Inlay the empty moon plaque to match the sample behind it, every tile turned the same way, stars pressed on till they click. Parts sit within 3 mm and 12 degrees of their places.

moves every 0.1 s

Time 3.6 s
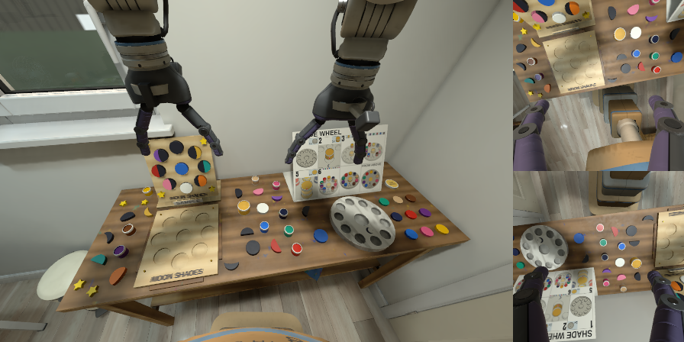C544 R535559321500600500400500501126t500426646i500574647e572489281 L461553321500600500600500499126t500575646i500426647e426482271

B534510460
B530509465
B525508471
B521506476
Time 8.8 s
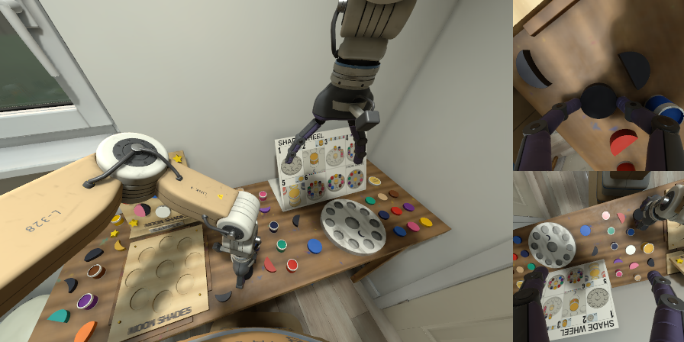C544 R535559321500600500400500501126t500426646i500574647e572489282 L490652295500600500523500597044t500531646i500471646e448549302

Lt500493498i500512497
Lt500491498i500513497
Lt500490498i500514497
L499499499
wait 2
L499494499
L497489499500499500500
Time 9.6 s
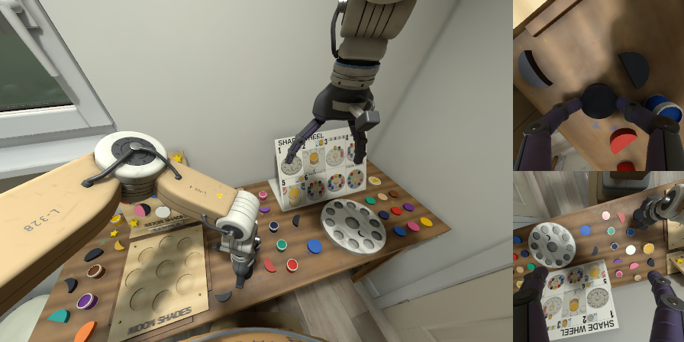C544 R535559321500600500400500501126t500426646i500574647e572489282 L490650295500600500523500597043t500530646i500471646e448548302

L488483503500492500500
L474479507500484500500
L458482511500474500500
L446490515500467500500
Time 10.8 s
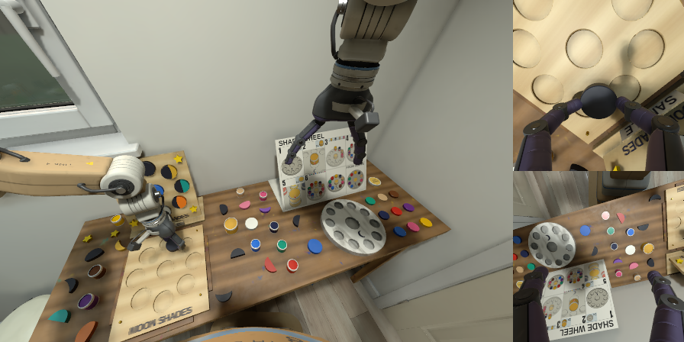C544 R535559321500600500400500501126t500426646i500574647e573490282 L427643314500600500408500539043t500530646i500471646e390543293

L469498509501479501500
L482499504500487500500
L493498502500495500500
hold
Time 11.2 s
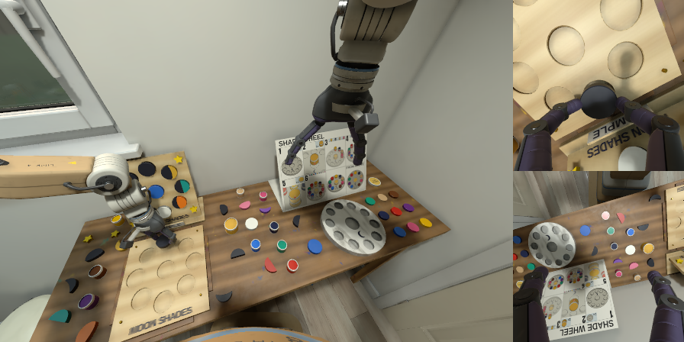C544 R535559321500600500400500501126t500426646i500574647e573490282 L419644317501600500403501523043t500530646i500471646e384543289

hold
hold
L501499498
L501500499
L501504500
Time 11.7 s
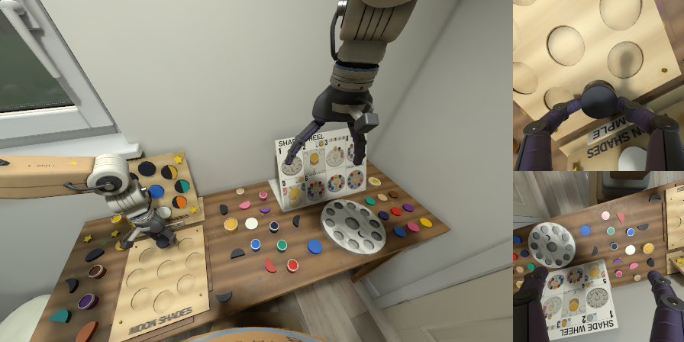C544 R535559321500600500400500501126t500426646i500574647e573490282 L419644317500600500403500523043t500530646i500471646e384543289

L502508502
L502509501
L501508500
L501505499
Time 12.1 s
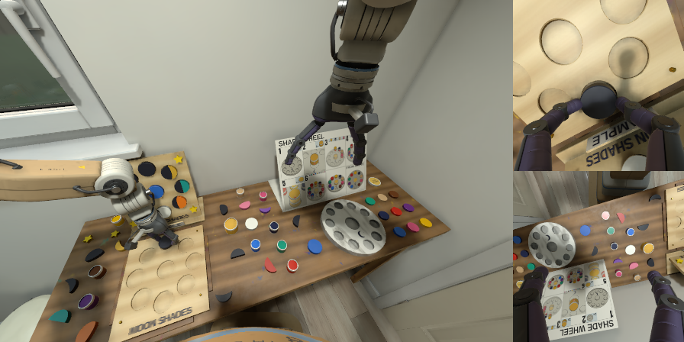C544 R535559321500600500400500501126t500426646i500574647e573490282 L420648318500600500403500523043t500530646i500471646e386546290

L501503498t500493499i500510498
L501501498t500498500i500504500
Lt500501500i500499500
Lt500503500i500497500
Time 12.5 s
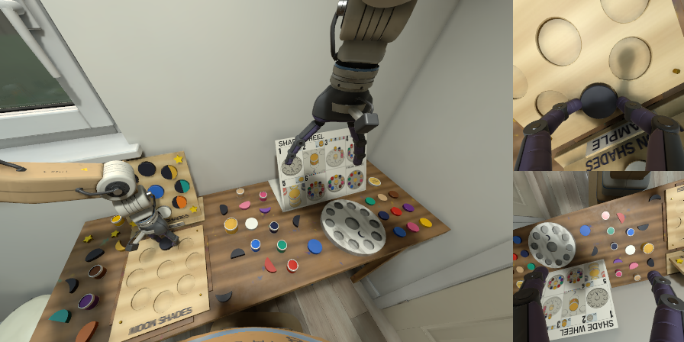C544 R535559321500600500400500501126t500426646i500574647e573490282 L420650317500600500403500523045t500532646i500470647e386547290

Lt500504500i500495500
hold
hold
Li500499500
hold
Li500499500
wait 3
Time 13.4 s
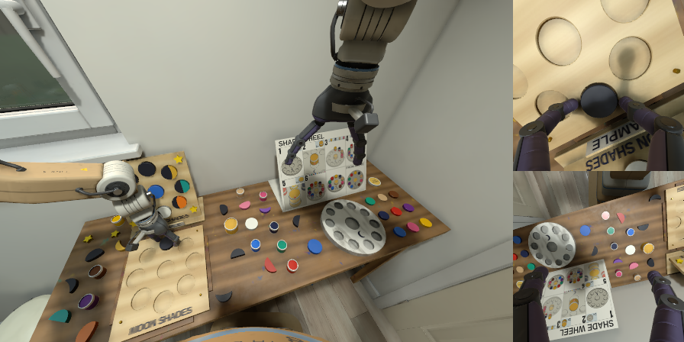C544 R535559321500600500400500501126t500426646i500574647e573490282 L420650317500600500403500523053t500535646i500465647e386547290

hold
L502498499
hold
L502498499
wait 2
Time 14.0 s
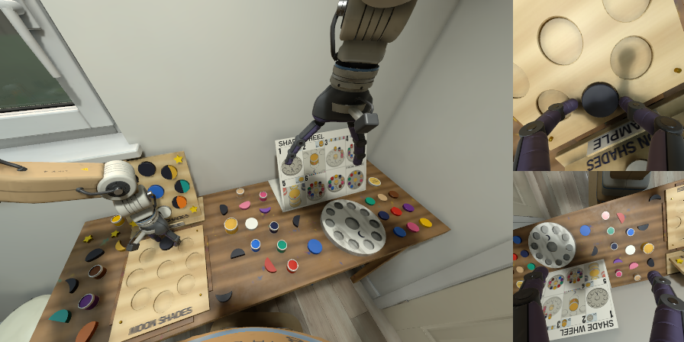C544 R535559321500600500400500501126t500426646i500574647e573490282 L420649317500600500403500523054t500535646i500465647e386547291

L501494499
L503488499500501501500t500495500i500505500
L516483497500507501500
L532482495500514500500t500494500i500505500
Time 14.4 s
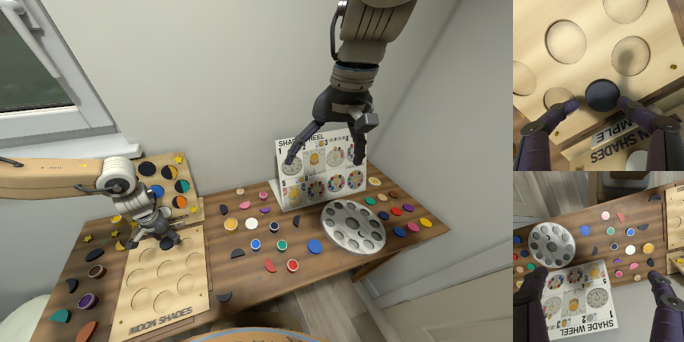C544 R535559321500600500400500501126t500426646i500574647e573490282 L421647317500600500403500525049t500533646i500467647e387545291

L548486493500522500500t500494500i500505500e530492519
L559492492500527500500t500495500i500505500e544495524
L562496491500529500500t500498499i500502499
L564498491500529500500t500495498i500508498
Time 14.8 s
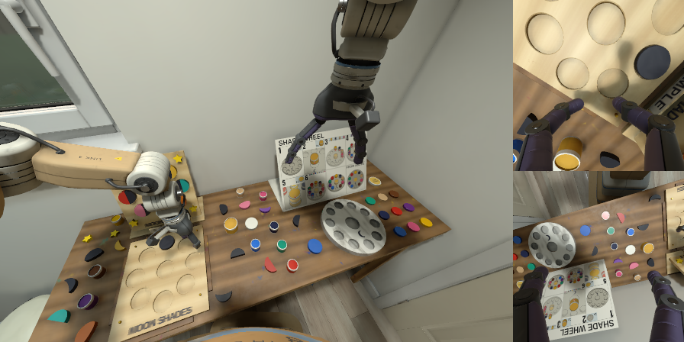C544 R535559321500600500400500501126t500426646i500574647e573489282 L446641314500600500421500561036t500526646i500473646e404542300

L563500490500529500500t500497499i500503499
L562500491500529500500t500495499i500507499
L557502492500526500500t500502501i500498501
L547504493500522500500e547503500
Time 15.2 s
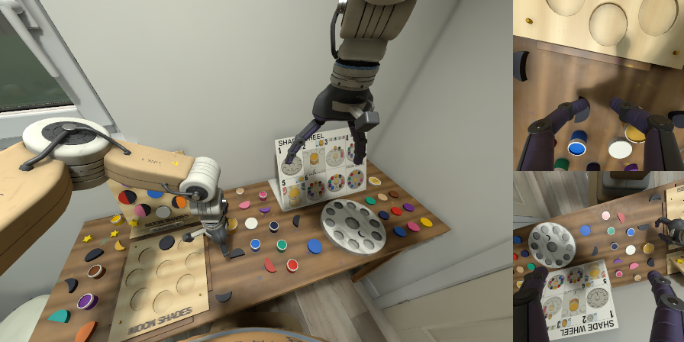C544 R535559321500600500400500501126t500426646i500574647e573489282 L470642311499600500450500587027t500522645i500478645e428544305

L531505495500515499500e533502499
L517505497500508499500
L506503498
hold
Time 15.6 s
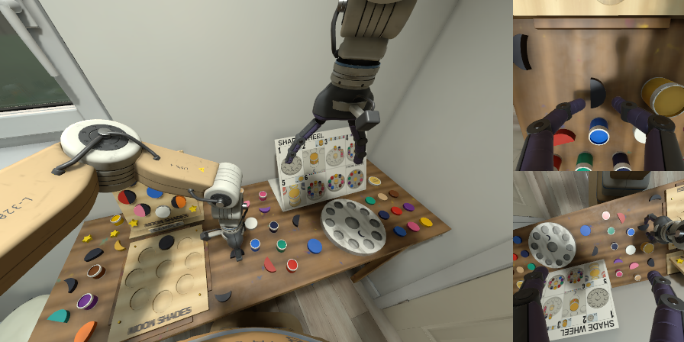C544 R535559321500600500400500501126t500426646i500574647e572489281 L482644310499600500468500595033t500525646i500475646e438544304

hold
hold
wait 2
L499499499
L498499499
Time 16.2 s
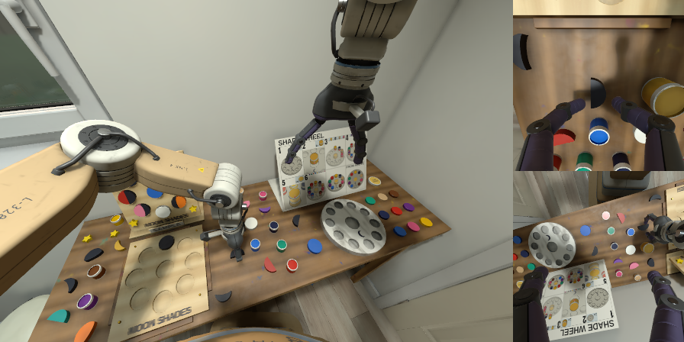C544 R535559321500600500400500501126t500426646i500574647e572489281 L482645310500600500467500595033t500525646i500475646e438544304

hold
hold
hold
L500506499501503500500
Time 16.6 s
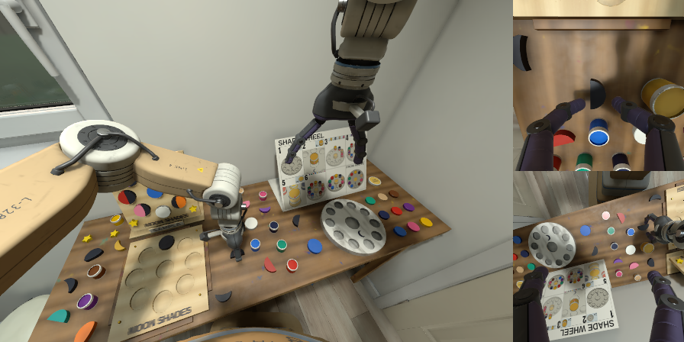C544 R535559321500600500400500501126t500426646i500574647e572489281 L482645309500600500467500595033t500525646i500475646e438545304

L501514499501506500500
L501515499500505500500
L500512499t500494500i500505500
L499507499t500489500i500511500
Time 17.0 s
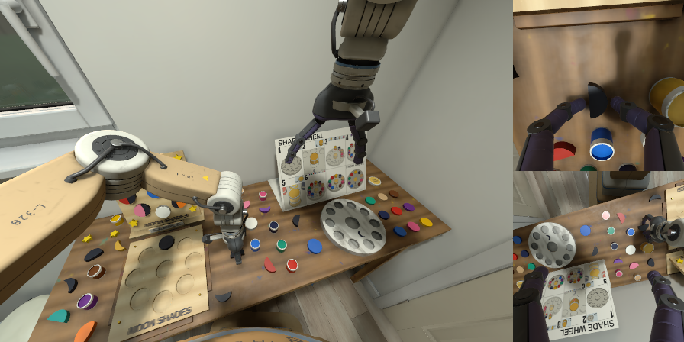C544 R535559321500600500400500501126t500426646i500574647e572489281 L482651309500600500473500596032t500524646i500476646e439549304

Lt500497500i500502500
Lt500496499i500507499
Lt500494497i500511496
Lt500492497i500513496
Lt500492497
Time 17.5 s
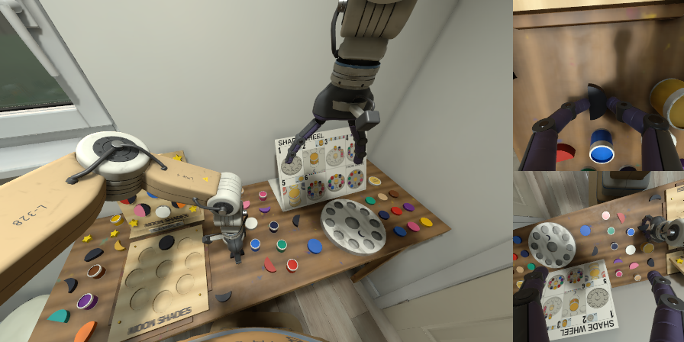C544 R535559321500600500400500501126t500426646i500574647e572489281 L482652310500600500473500596020t500518645i500482646e439549303

Lt500491497i500512496
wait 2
L500498499
L500494499
L498488498500501500500
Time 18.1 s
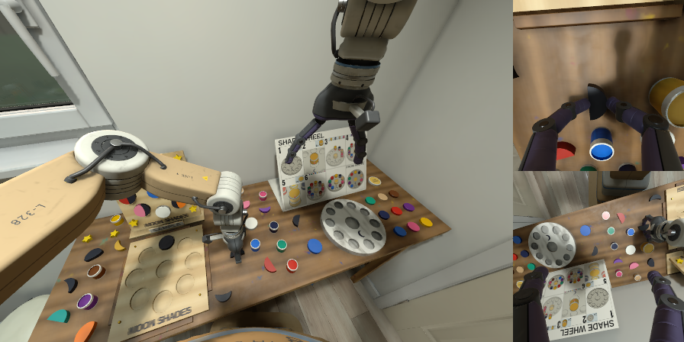C544 R535559321500600500400500501126t500426646i500574647e572489281 L482650309500600500473500596020t500518645i500482646e439549304

L486482495500508500500
L472479492500516500500
L456483488500526500500
L444490485500533500500
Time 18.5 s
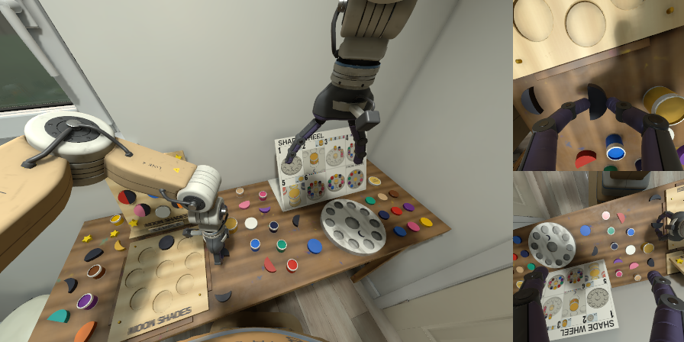C544 R535559321500600500400500501126t500426646i500574647e572489281 L467643306500600501503499600020t500518645i500482646e428541305

L438495483499536500500
L437498483499537500500e440497488
L439499484499537501500e436505481
L438499483500538501500e434509472
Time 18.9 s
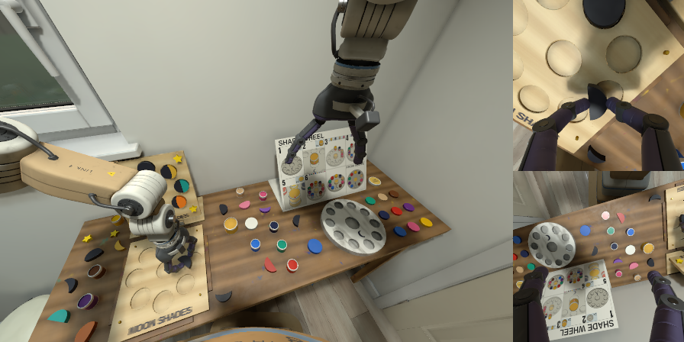C544 R535559321500600500400500501126t500426646i500574647e573489282 L444643300500600500550500587020t500518645i500482646e401539299

L439499483500537501500e437508465
L439499484500537501500e440506457
L444499485500534501500e450505455
L453499487500529501500e460505457
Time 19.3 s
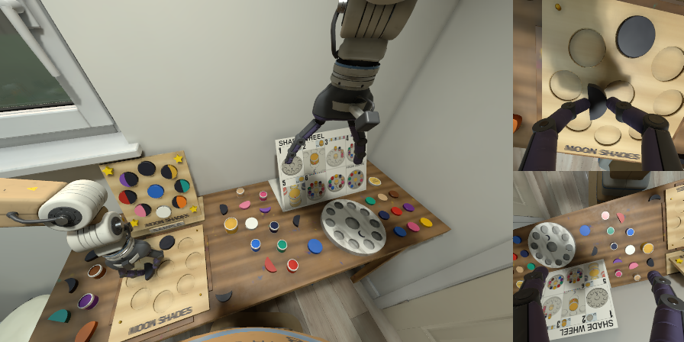C544 R535559321500600500400500501126t500426646i500574647e573489282 L418643294500600501587499549020t500518645i500482646e375542281

L468499491500521501500e474506468
L481498494500513501500e487501482
L491498497e496500493
hold
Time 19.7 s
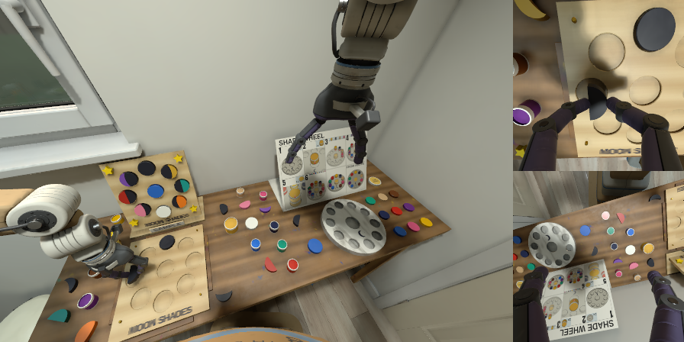C544 R535559321500600500400500501126t500426646i500574647e573489282 L408643291500600500596500529020t500518645i500482646e368543271

L501499499500500500500
hold
hold
L501498499
hold
